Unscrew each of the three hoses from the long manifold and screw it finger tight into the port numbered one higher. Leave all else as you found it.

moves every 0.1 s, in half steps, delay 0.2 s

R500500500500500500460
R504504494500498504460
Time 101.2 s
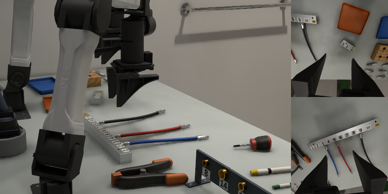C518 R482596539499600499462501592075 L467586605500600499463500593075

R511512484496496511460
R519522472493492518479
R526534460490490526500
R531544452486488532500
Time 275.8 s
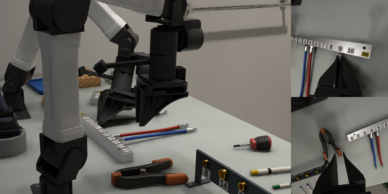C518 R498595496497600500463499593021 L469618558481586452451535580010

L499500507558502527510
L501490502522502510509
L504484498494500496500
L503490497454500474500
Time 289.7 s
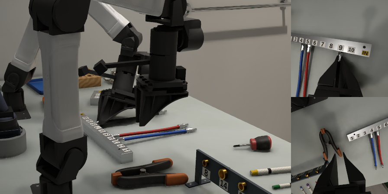C518 R498595496497600500463499593021 L469618558477588459449525583010

L501492502524502509509
L503486501493502494500
L506490498454502474500
L506492498416500451500
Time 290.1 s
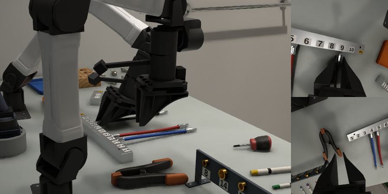C518 R498595496497600500463499593021 L469618559458590496449480584019

L504490498391498438500
L503490497387498435500
L499492494414500448500
L496492495444500465487
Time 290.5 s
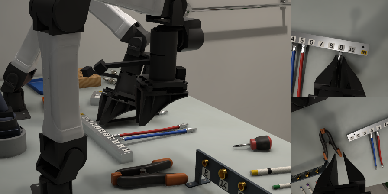C518 R498595496497600500463499593021 L470617559477589460449524583019

L497492499471498482500
hold
hold
hold
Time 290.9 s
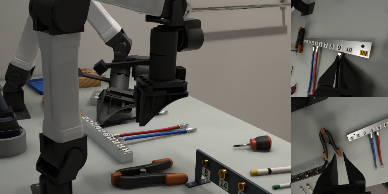C518 R498595496497600500463499593021 L470617558496569428459564565010

hold
L497500499504500500500
L498508501518502507500
L500510504553500527500
L501510506590502546500
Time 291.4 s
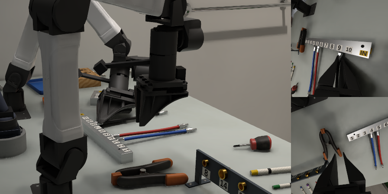C518 R498595496497600500463499593021 L470617558496568427459565564010

L499510509613502560500
L498506510616502563500
L498504512592502547500
L499500509560502529510
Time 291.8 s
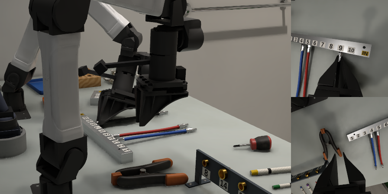C518 R498595496497600500463499593021 L469618558477588459449525582010

L500492504524502509509
L503486501493502494500
L506490498454502474500
L507492497417500453500
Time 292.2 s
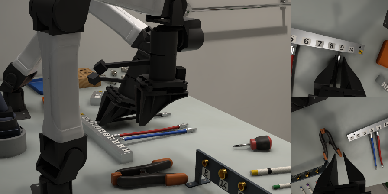C518 R498595496497600500463499593021 L469618560458590495449480584019

L504492498393498439500
L503492497389498435500
L499492494412500447500
L498494494444500465487
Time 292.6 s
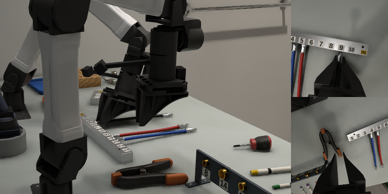C518 R498595496497600500463499593021 L470617559476589460449523583019

L499500498478498485500
L498508501508500503500
L500510504548500525500
L501510506587502545500
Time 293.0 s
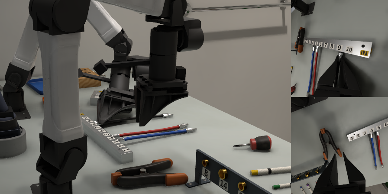C518 R498595496497600500463499593021 L470618558495570429459564565010

L500508511613502560500
L500504511616502561500
L499502509592502547500
L499498507558502529510
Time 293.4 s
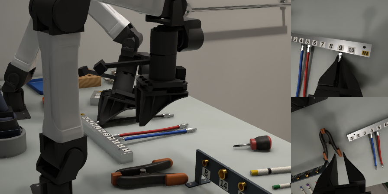C518 R498595496497600500463499593021 L469618558477588459449525583010

L501490502524502509509
L501484497493502494500
L502488495454500474500
L505490496416500451500
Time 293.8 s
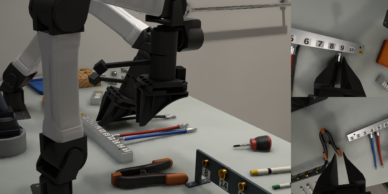C518 R498595496497600500463499593021 L469618559457590496449480584019

L504490498391498438500
L503492497386498433500
L499494494412498447500
L496494495444500465487
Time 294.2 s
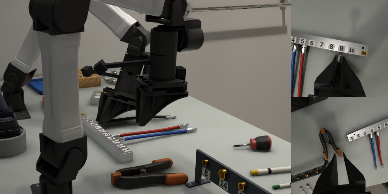C518 R498595496497600500463499593021 L470617559476589460449523583019

L500500500479500487500
L498504501508500503500
L499508503547500523500
L501508506584502544500
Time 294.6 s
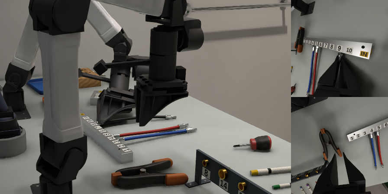C518 R498595496497600500463499593021 L470617558495570429459563566010

L499508509610502559500
L498504512614502562500
L498502512592502547500
L499500509560502529510
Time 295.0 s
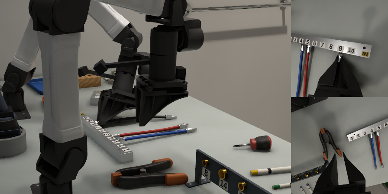C518 R498595496497600500463499593021 L469618558477588459449525583010

L500492504524502511509
L502484499494502496500
L505490496454500474500
L506492498417500453500
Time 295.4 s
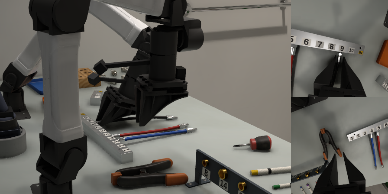C518 R498595496497600500463499593021 L469618559458591496449480584019

L504492498393498437500
L503492497389498435500
L499492494412498448500
L497494497445500467487
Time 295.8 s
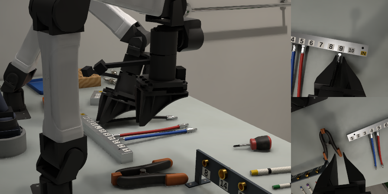C518 R498595496497600500463499593021 L470617559476589460449524583019

L498500501478500485500
L500506500507500501500
L499510503547500523500
L501510506587500545500
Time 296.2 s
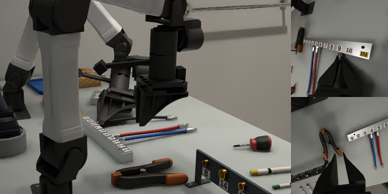C518 R498595496497600500463499593021 L470618558495570429459563566011

L499510509613502560500
L499506509616500563500
L499502509592500547500
L501498506560500529510
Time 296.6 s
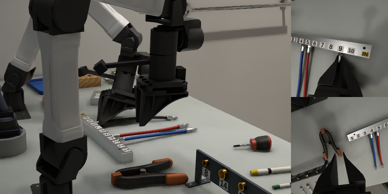C518 R498595496497600500463499593021 L469618558477588459450526583010

L501490502524502509509
L504482498494502496500
L505488496454500474500
L507490495417500453500
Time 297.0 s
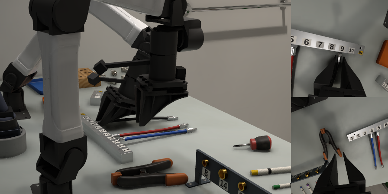C518 R498595496497600500463499593021 L469618559458591496449480584019

L504490498391498438500
L504490498387498435500
L500494496412498447500
L497494497441500464487
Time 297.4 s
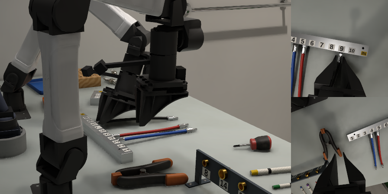C518 R498595496497600500463499593021 L470617559476589461449523583019

hold
L500490500487500490500
hold
hold
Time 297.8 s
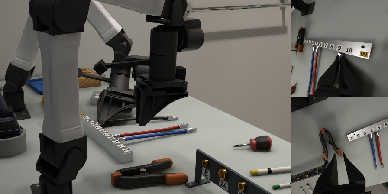C518 R498595496497600500463499593021 L470617558495569428459564565010

hold
L497500499503500501500
L497508499517500508500
L499510503550500526500
L500510504587502545500
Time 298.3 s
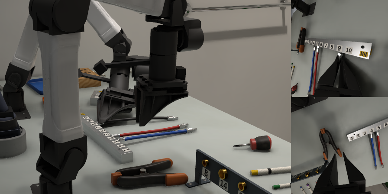C518 R498595496497600500463499593021 L470617558495569428459564565010

L499508507611502561500
L497504508614502562500
L499502507590502546500
L501498506558502529510
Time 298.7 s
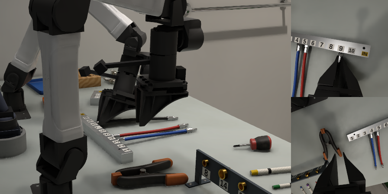C518 R498595496497600500463499593021 L469618558472590467449515584010

L502490504524502509509
L505484502493502494500
L506488499454500474500
L506490498417500453500
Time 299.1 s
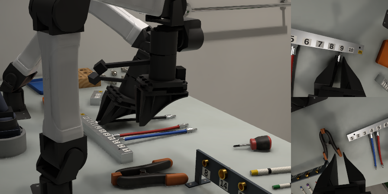C518 R498595496497600500463499593021 L469617559458590496449480584019

L504490498393498439500
L503492497387498435500
L500492496412498447500
L497494497444500465487
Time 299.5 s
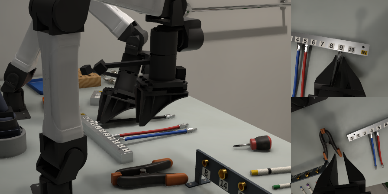C518 R498595496497600500463499593021 L470617559481586453450532581019

L498500501478500485500
L501508502507500501500
L500510504547500523500
L501510506584502544500
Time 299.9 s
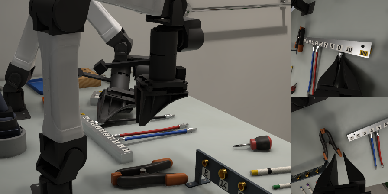C518 R498595496497600500463499593021 L470617558495571429459563566010

L499510509611502561500
L496506511614502562500
L498504510592502547500
L499500507560502529510
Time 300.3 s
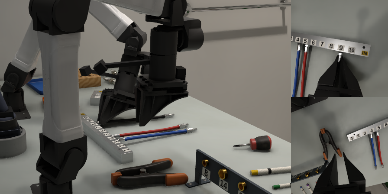C518 R498595496497600500463499593021 L470618558472590467449516584010

L501492502524502509509
L502486499494502496500
L504490498454500474500
L506490498417500453500
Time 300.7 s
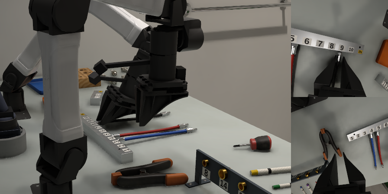C518 R498595496497600500463499593021 L469617559458590495449480584019

L504490500393498437500
L505492496386498433500
L500494496412498447500
L498494496444500465487
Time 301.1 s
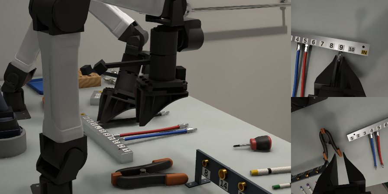C518 R498595496497600500463499593021 L470617559481586453450532580019

L498498501478500485500
L498504501507500501500
L499506503545500524500
L501508506585502546500
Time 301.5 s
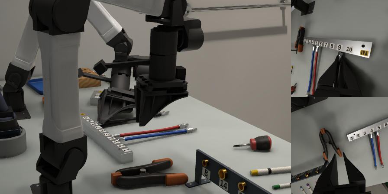C518 R498595496497600500463499593021 L470617558495571429459563566010

L499508509611502561500
L498504510616502563500
L497502508592500547500
L501498506560500529510
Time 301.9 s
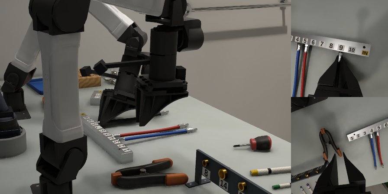C518 R498595496497600500463499593021 L470618558472590467449516584010

L501490502522502510509
L502482499494502496500
L501488497454500474500
L503490497417500453500
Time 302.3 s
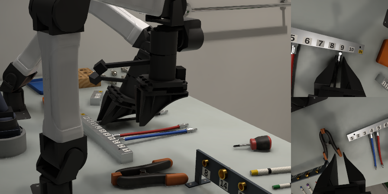C518 R498595496497600500463499593021 L470617559458591496449480584019

L502490499391498440500
L504490498387498435500
L500492496412498447500
L498494496443500464487
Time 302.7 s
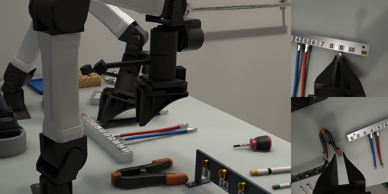C518 R498595496497600500463499593021 L470617559480586453450532581019

L499500498478500485500
L498506501507500501500
L499508503545500524500
L500510504584500544500
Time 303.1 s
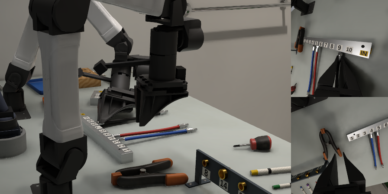C518 R498595496497600500463499593021 L470617558495571430459563566010

L499508507610500559500
L498506510616500563500
L498504510593500549500
L499500507561500530510
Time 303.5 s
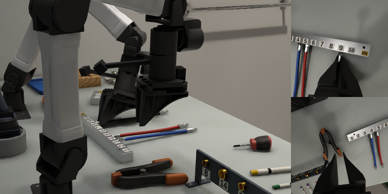C518 R498595496497600500463499593021 L470618558473590466449516584010

L500490504524502511509
L503484501494502496500
L504490498454500474500
L506492498417500453500
